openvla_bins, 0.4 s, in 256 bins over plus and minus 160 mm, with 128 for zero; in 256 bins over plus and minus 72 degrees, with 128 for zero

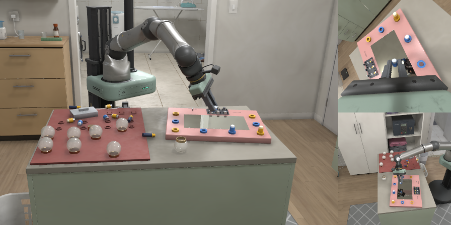R 164 -24 1375, 48 78 41, -37 60 -71, 16. Base. Camera 563, 3 -94 -35

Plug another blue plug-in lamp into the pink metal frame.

202 132 134 105 124 95 0 128 128 128
